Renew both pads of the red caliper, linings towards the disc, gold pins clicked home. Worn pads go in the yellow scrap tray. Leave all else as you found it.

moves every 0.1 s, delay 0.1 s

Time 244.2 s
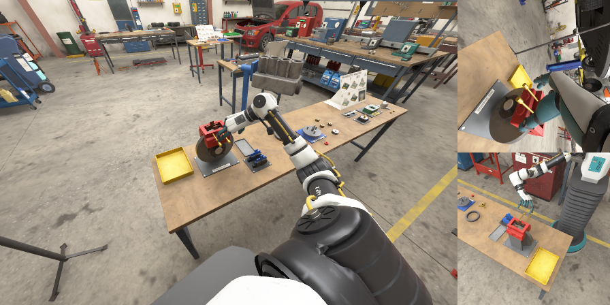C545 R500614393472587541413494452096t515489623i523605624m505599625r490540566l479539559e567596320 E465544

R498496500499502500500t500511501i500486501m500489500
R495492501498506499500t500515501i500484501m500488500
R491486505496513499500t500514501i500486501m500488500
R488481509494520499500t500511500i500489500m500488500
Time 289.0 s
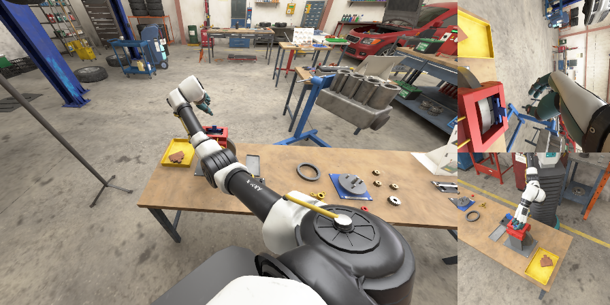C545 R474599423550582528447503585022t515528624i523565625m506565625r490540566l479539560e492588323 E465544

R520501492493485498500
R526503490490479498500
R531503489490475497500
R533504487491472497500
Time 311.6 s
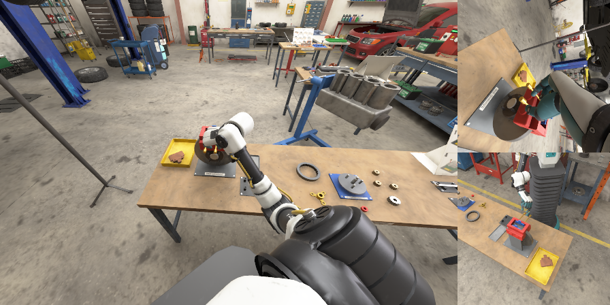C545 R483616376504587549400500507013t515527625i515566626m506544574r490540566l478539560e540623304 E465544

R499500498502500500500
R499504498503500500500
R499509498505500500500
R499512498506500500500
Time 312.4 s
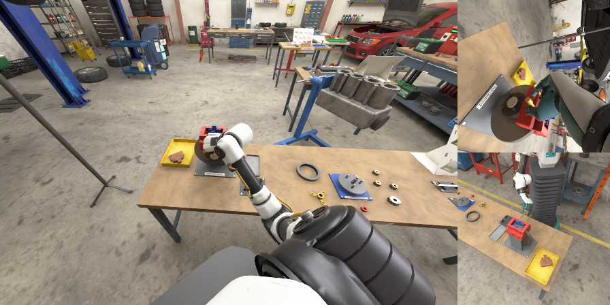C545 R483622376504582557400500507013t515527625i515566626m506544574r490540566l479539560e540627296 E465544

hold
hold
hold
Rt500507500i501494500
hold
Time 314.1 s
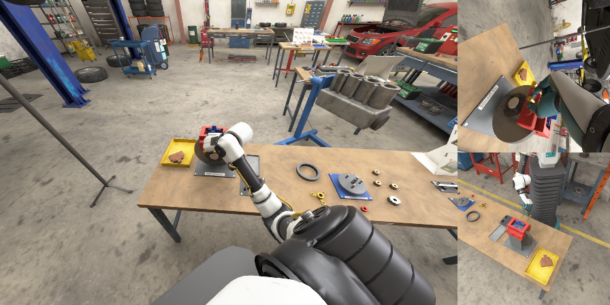C545 R483622376504584555400500507000t515536624i517558626m506544569r490540561l479540555e540626298 E465544

R501495511496500500500m500500497r500501497l500500498
R501497513
R501498514m500500497l500501498
R500499513
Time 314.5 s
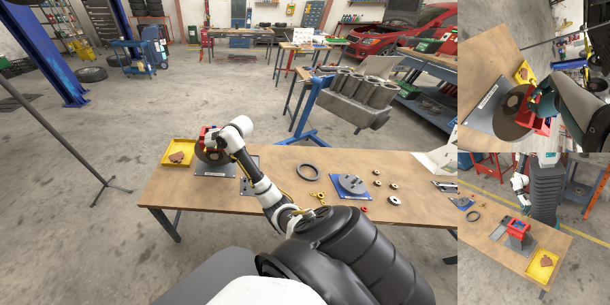C545 R484621381504587550400500507000t515536624i516558625m506544565r491541557l479540553e541623303 E465544

R500498512m500501498r499501499
R500499510
R500500507r499501499l500501499
hold
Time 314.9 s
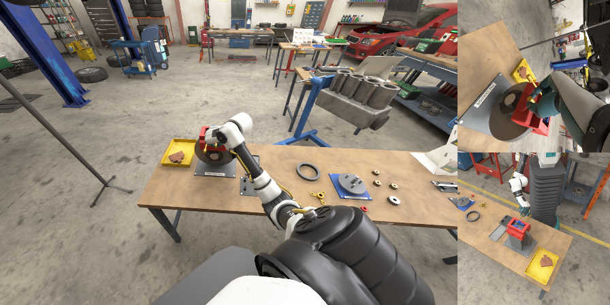C545 R484621385503587550400500507001t516535624i516558625m507545563r490542557l478541551e541621307 E465544

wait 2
R499499500t501515495i503485495
R499498498t499500500i500499500
R499498498t500498500i499502500
Rt500496500i499504500
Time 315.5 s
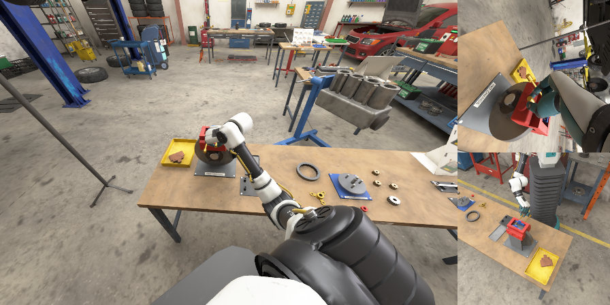C545 R484621385503587550400500507002t516535624i517559626m507545563r490542556l478542551e541621306 E465544

Rt500493499i499507499m500500502r500499502l500499501
R499498498t500493499i500507499m500501504r501497503l501497503
R499494497t500496500i500504500m500499504r500499506l501498505
R499490496m500498507r500499504
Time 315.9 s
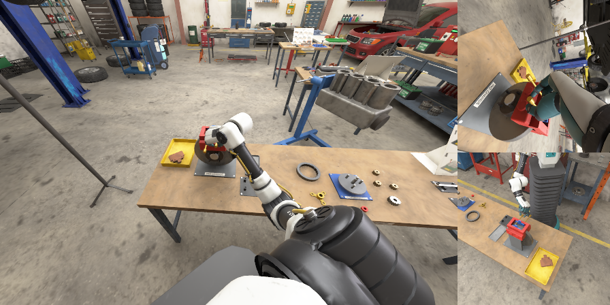C545 R484621384504587550400500507012t515528624i515565625m507545565r490541558l478540552e541621306 E465544

R494486493m500499506r500500503l500500502
R488485489m500501504r500500502l500501503
R478489484m500500502r500500502
R472494481m500500502r500500502
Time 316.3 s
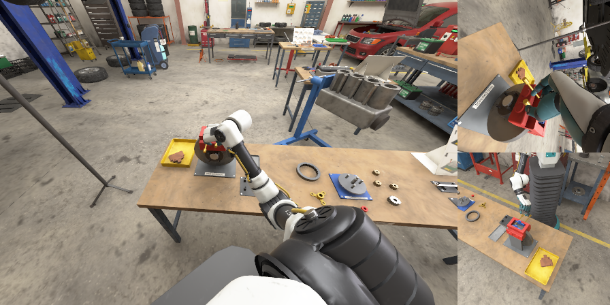C545 R482617382503587550400500507013t515527624i516566626m507544572r490540562l478539556e537621306 E465544

R474497482r500500502l500500501
R481498486r500500502
R490499493r500500502l500499501
hold
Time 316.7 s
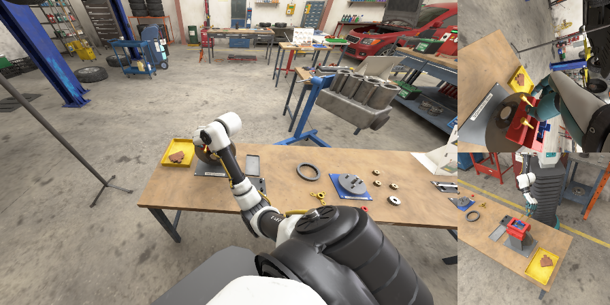C545 R473615376503587550400500507013t515527624i516566626m507544574r490540565l478540558e522624301 E465544

hold
R500498498l501500501
hold
hold
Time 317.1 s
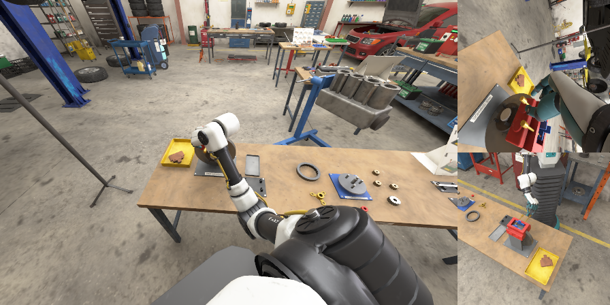C545 R472616376504587550400500507013t515527624i516566626m507544574r490540566l478539559e520624300 E465544

hold
hold
R499501499501499500500
R499504499503499500500
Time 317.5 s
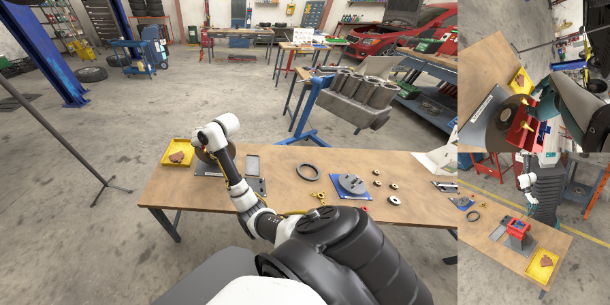C545 R472616376504587550400500507013t515527624i516566626m507544574r490540566l479539560e520624300 E465544

R498509499505500500500
R497512500506500500500
R497513500505500500500
R499511500504500500500
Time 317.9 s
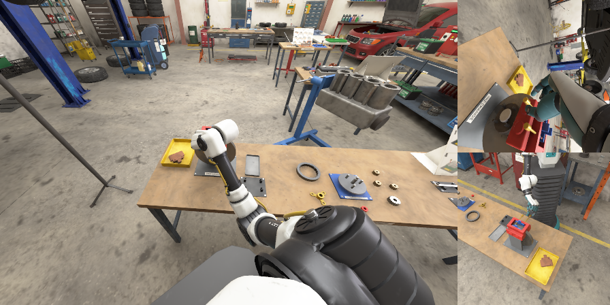C545 R471620376503583555400500506013t515527624i516566626m507544574r490540566l479539560e520627296 E465544

R500507499503500500500
R500504500
hold
R499499499
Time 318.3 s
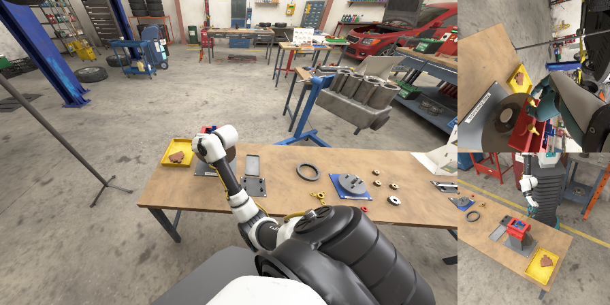C545 R471623377503581558400499506013t515527624i516566626m507544574r490540566l479539560e520628293 E465544

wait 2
Rt500504500i500494500
hold
Rt499504500i500494500
Rt499504500i500494500
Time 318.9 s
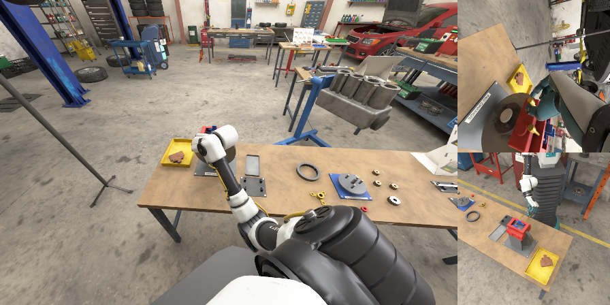C545 R471623377503581558400499506010t516529624i516564626m507544574r490540566l479539560e520628293 E465544

Rt500504500i501494500
Rt500504500i501493500
Rt500505499i501494498
Rt502515495i503484493m500500498r500500498l500500498
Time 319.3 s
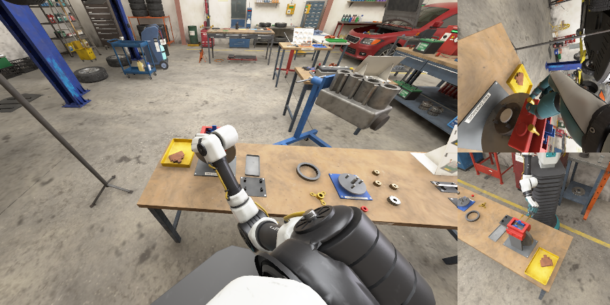C545 R471623377503581558400499506004t515532625i516558627m507544574r490540566l479539560e520628293 E465544

Rt503526489i505475487m500500497r500500497
Rt503528488i505473486l501500497
R499498499499500500500t503528488i505473486m500500497r500500497l501500497
R500497499498500500500m500500497r500500497
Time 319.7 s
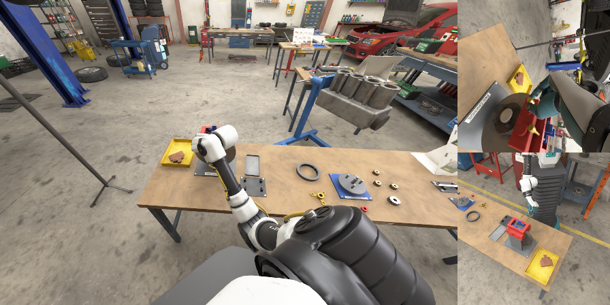C545 R471623377503582558400499506002t515533624i516556625m507544571r490540564l479539558e520628293 E465544

R500495500496500500500m500500497r500500497l500500498
R501493501494500500500m500500497r500500497l500500498
R501493504494500500500
R501494508496500500500m500500497r500501497l500501498
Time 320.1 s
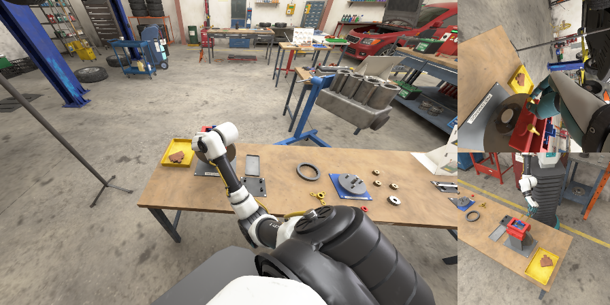C545 R471622377503584555400499507001t515534624i516556625m507544568r490540561l479539555e521627296 E465544

R500496511497500500500
R500497513m500500497l500501498
R501498514
R501498513m500501498r500501499l500501499
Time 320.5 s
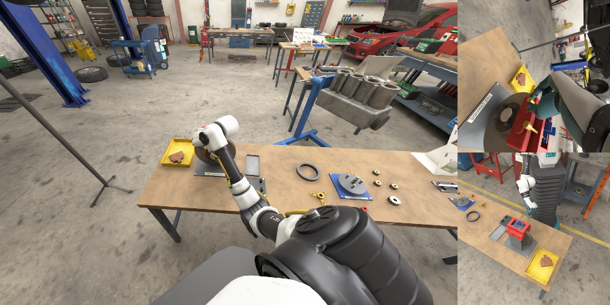C545 R471621381503587549400500507001t515534624i516556625m507544565r490541558l479540553e522624302 E465544

R501498510
R500499508
R500500505r499501499l500501499
hold
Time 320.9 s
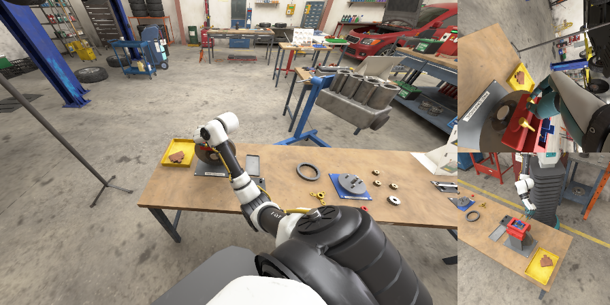C545 R472621386503587549400500506002t516534624i516556625m507545563r490541557l478541552e523622305 E465544

R500500503501500500500
hold
hold
R500499500t501521492i504479491r500501500
R499499499t500507498i501493498
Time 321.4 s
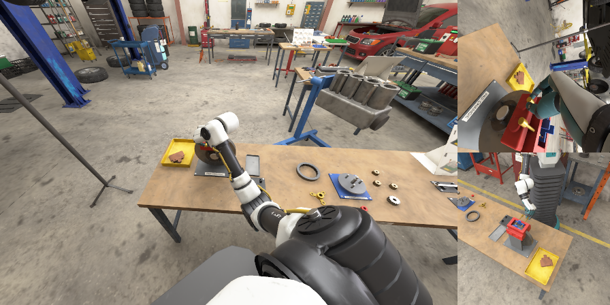C545 R472621386503587549400499506002t516534624i516556625m507545563r490542556l478542551e523622306 E465544

R499498499t500499500i500501500r500499500
Rt500497500i500503500r500499500
Rt501496500i500504500
Rt500497500
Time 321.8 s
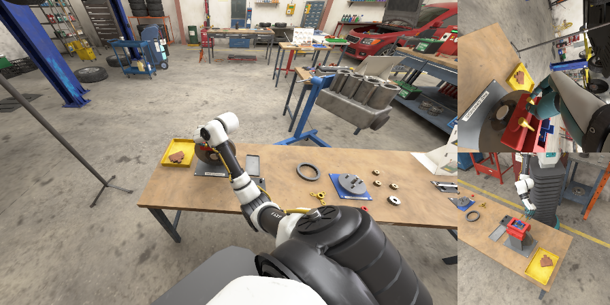C545 R472621385503587550400500506006t516531624i516558626m507545563r490542556l478542551e523622305 E465544

R499499495i499504500m500500501l500500501
R499499492t499501500m500501503r500499504l500499501
R499499488m500499506l500498503
R499498487i500501500m499498508r500499507l501498506
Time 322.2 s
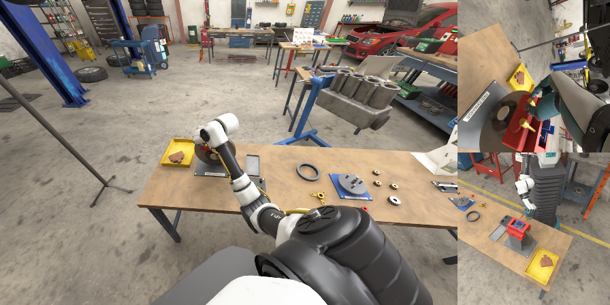C545 R471621384503587550400500506010t516529624i515562626m507546565r490541558l478542552e523623304 E465544

R500498487l501499503
R500499490m499501503r500500504l501498503
Rm500500502r500500502l501499503
Rm500500502r500500502
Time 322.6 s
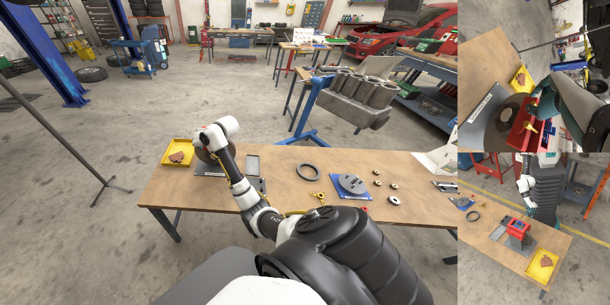C545 R471621380503587550400500506009t515530624i516563626m506544571r490540564l478540556e522624301 E465544

Rm500500502r500500502
R499498498m500500502l500500501
Rl500500501
Rt499505500i500494500
hold
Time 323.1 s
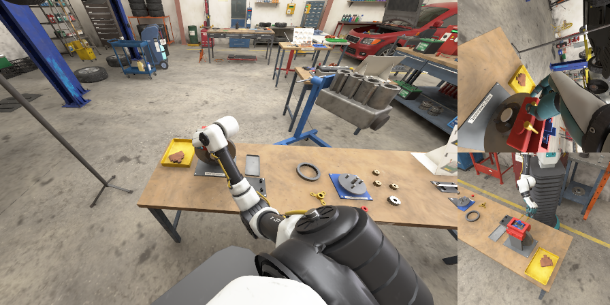C545 R471621380503587550400500506009t515530624i516563626m506544574r490540566l479539559e522624301 E465544

Ri501494500
Rt500504500i501494500
Rt501504500i501494500
Rt500504500i500494499
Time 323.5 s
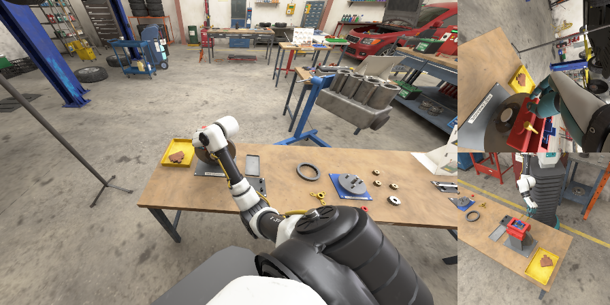C545 R471621380503587550400500506000t515535624i516556626m506544574r490540566l479539559e522624301 E465544

Rt500504500i500496499
Rt500504500
R500498500t500505500i500499500
R500499502t500504498i501495498m500500499
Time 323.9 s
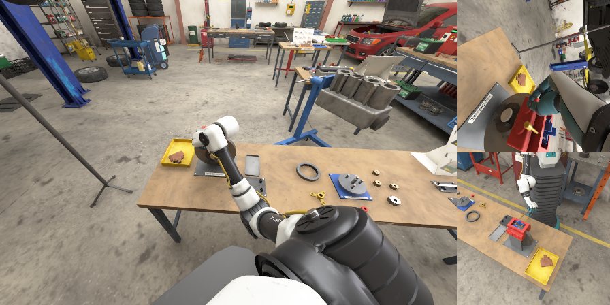C545 R471621380503587550400500506000t515539625i517552626m506544574r490540566l479539559e522624301 E465544

R500499505t501510496i502488496m500500497r500500497l500501498
R501499508t500505498i501494498l501500497
R501499512m500500497r500500497l501500497
R501499515t499504499m500500497r500500497l500500498
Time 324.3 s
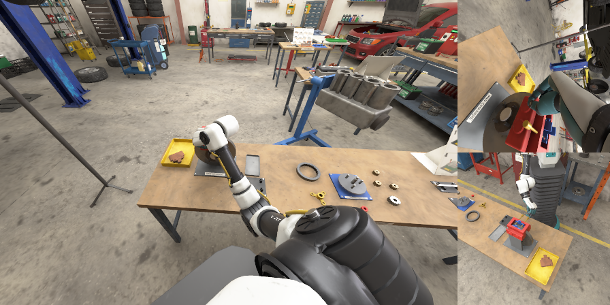C545 R471621382503587549400500506000t516540624i517551625m506544572r490540564l479539558e523624302 E465544

R501500519t498508498i501493498r500501498
R502501522t497510497i501492497l500501499
R502501523t498512496i502490496m500500499r500501499
R502501521t499519493i503483493m500500497r500501498l500501498
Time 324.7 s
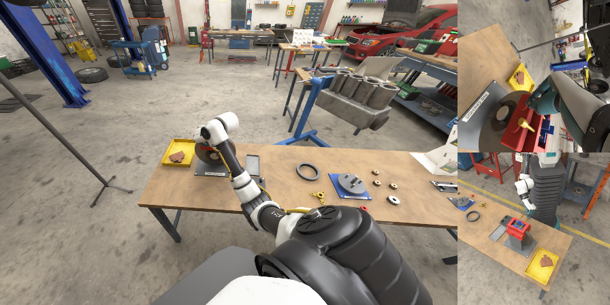C545 R472621387502587549400499506000t518540625i517550625m506544569r490541562l479539556e524621308 E465544

R501502519r500500497
R500503517m500500497r500500497l500501498
R500503515t497510497i501491497m500500497r500501497l500501498
R501503512t497506498i501496498m500501500r500501500l501500500
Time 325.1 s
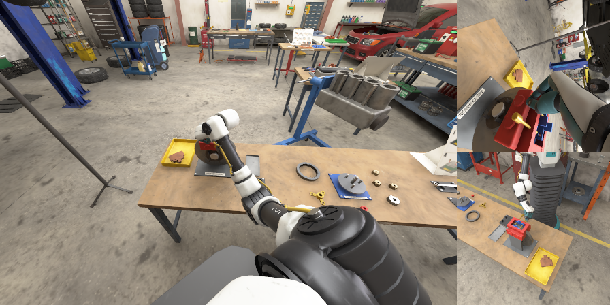C545 R472621392502587549400499506000t519541625i517550625m506544566r490541559l478541554e524619311 E465544

R501503510m500500503r500500503l501499502
Rt496505499i500498500m500500505r500499504l501498504
Rt496504499m500499505r500499505l500499504
Rt496508498i500495499m500500504
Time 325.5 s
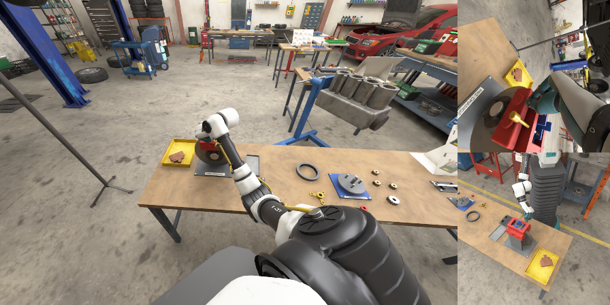C545 R472621395502587549400499506000t519540625i518550625m506544568r490541561l479540555e524618312 E465544

Rt498520492i503482492m500500499r500500499l500501499
R500503508m500500497
R500502506t497514495i502488495
R501501502t498519493i503484493m500500497r500500497l500501498
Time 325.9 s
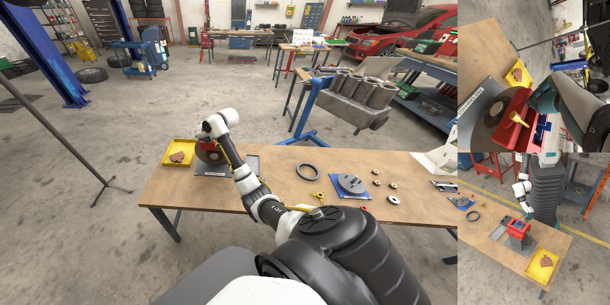C545 R472621395502587549400499506000t519541625i517550625m506544569r490541562l479540556e523618312 E465544

R501497497t498519492i503483493m500500497l500501498
R501492491m500500497r500500497l500501498
R504485484t498516494i503484494m500500497r499501497l500501498
R508482478t498509497i501492497m500501499r499501498l500500498
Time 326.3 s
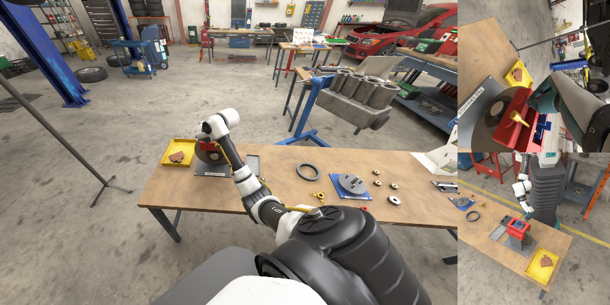C545 R473620392503587550400499506000t518542625i517551625m506544565r490541559l478541554e524619309 E465544

R518487472t498504499i501497499m500500502r500500502l501499501
R524495471t498502499i500501500m500500506r500499505l501498504
R524504477t498503499m500499507r500499506l501498505
R518510486m500500506r500499505l500499504
